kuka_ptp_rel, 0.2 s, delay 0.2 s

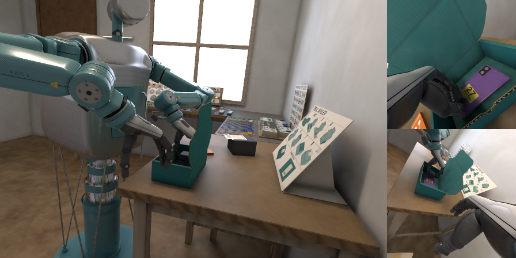R joints 87 88 -88 120 107 -46 -36, 412 -313 933, 3 5 -100, 53 84 6, 83, tips 15 -2 125, 21 96 125, 4 97 126. L joints 76 17 -97 125 29 -104 107, 388 21 852, 0 0 -100, -100 -6 0, 33, tips 15 -22 124, 21 -69 125, 4 -70 125. Torso joints 274. Base. Camera 668 -740 1152, -31 92 -23, 94 34 8

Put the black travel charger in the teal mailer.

R: PTP_REL {A1 0.01, A2 0.04, A3 0.01, A4 0.06, A5 -0.03, A6 0.00, A7 0.03}
R: GRIP(83.8)
L: PTP_REL {A1 -0.54, A2 0.02, A3 -0.47, A4 -0.51, A5 -0.78, A6 0.52, A7 0.03}
L: GRIP(18.1)
